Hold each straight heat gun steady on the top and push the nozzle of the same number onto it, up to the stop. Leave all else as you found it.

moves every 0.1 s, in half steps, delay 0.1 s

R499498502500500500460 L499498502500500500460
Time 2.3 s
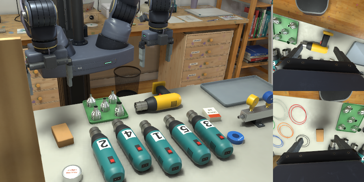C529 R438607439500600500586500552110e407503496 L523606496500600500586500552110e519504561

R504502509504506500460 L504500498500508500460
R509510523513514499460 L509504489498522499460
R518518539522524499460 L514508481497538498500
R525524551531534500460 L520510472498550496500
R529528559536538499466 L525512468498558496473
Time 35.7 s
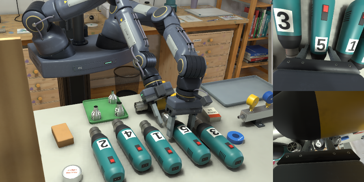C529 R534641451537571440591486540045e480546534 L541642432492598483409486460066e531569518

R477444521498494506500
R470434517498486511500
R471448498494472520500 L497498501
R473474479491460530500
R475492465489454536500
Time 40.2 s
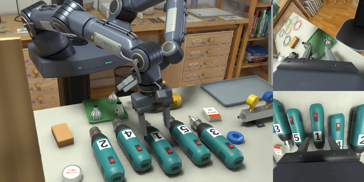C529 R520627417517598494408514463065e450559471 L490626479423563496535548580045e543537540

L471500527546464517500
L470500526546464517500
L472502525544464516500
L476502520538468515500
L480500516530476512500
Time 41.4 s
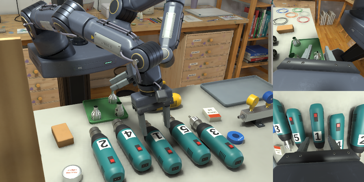C529 R520627417517598494408514463065e450559471 L481627487414550491489500599045e543537541

hold
hold
hold
R495498504
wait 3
R501510503 L500506500500490500500
R502522504 L500514500500478500500
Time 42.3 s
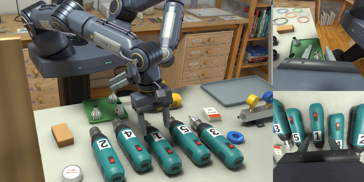C529 R520627418517598494408514463065e449558471 L481627487414550491490500599045e543537541

R503532507 L498520499500468500500
R502534504 L498526499500466500500
R502534504 L500540500498476499500
R501530503 L501552498500486500500
R501526503 L504538490500494500500
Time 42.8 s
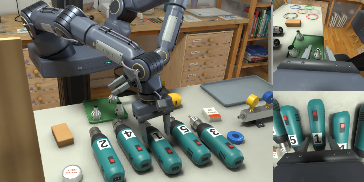C529 R521635418517598494408514463065e451563471 L481634487419550471466500594045e550541545

R501526503 L506520483
R501520503 L505512489
R500516504 L498512499
R500510504 L498508503
R498504503500500500475 L499504502500500500475
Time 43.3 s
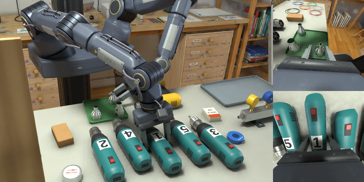C529 R522642419517598494408514463065e452567471 L482641484419550469464500593045e551548542

hold
hold
hold
hold
hold
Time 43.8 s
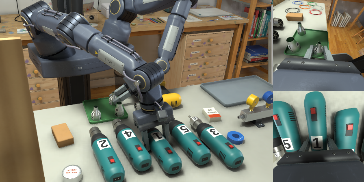C529 R522643419517598494408514463055e453568471 L482642484419550469464500593035e551548542

L497494501
R498500503 L497476501
R498502503 L499454502
L500428500498504496500
L502416494495510490500
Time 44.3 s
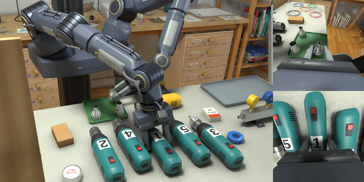C529 R522643419517598494408514463055e453568471 L482635484419550469464500593034e550544544

L508440484487520475500
L512472474482530465500
L515494469480536461500
L517500468479536458500
L520502468477536457500
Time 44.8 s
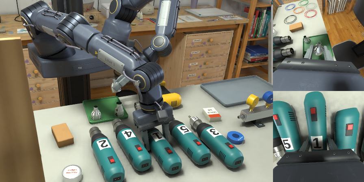C529 R522643419517598494408514463055e453568471 L485625478429567479490520597034e539528543

L519502467476536456500
L519504467477536457500
R499502502498500499500 L520506465477536457500
L521508463477536457500
L520506465477534457500
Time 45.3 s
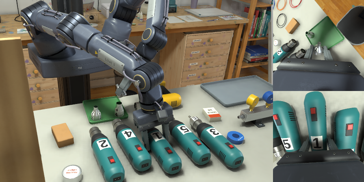C529 R522643419517598494408514463055e453568471 L490626469453586482533536587034e526522537

L522506464477534457500
L522506464477534457500
L521508463477536457500
L519508462479536458500
L520510461477536457500
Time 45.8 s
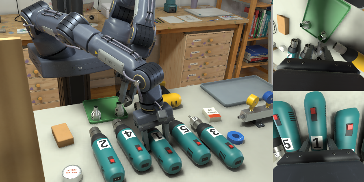C529 R522643419517598494408514463055e453568471 L496628459481595474572531562034e513520533

L520510461477536457500
L518510464477536457500
L519508462477534457500
L516508470482528465500
L511504479485522474500
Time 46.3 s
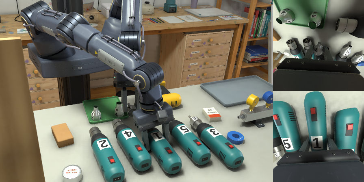C529 R522643419517598494408514463055e453568471 L501631448506590457595508529034e499521528

L506502487491512485500
hold
L502500501498500499500
hold
L501498503500500500500
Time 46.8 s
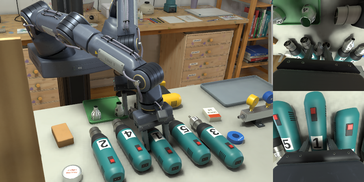C529 R522643419517598494408514463055e453568471 L503632445511586451598500522034e493522526

L499498502
hold
hold
L514508509
L528520515
L539528517
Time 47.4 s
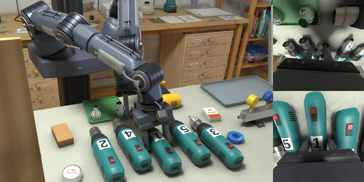C529 R522643419517598494408514463055e453568471 L505633446511587451598500522034e493522526

L539528517
L527526510
L510522499
L503512492
L502502489
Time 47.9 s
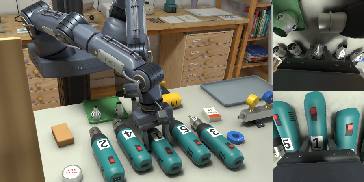C529 R522643419517598494408514463055e453568471 L511640448511587451598500522034e499526523

L498498492
L494498494
L492498495
L493498496500496500500
L493496496500488500500
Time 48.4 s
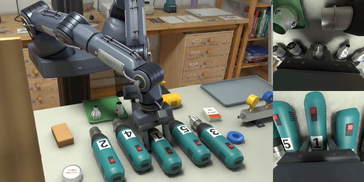C529 R522643419517598494408514463055e453568471 L511640446511587452597500522034e499527522

L496496495498480499500
L498496496497480501500
L499496494497484501500
L503496492
L505496492
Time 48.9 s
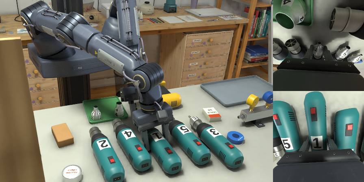C529 R522643419517598494408514463055e453568471 L511640444519587454593500537034e489529521

L503496495500502500500
L502496497
hold
hold
L502496497
L504498493
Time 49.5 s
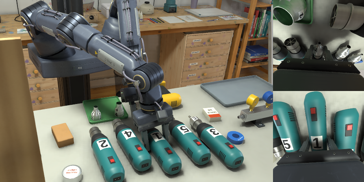C529 R522643418517598494408514463055e453568471 L511640444518587454593500537034e490529520

L506498490
L507496488
L507496488
L508496484
R497502508 L508494484
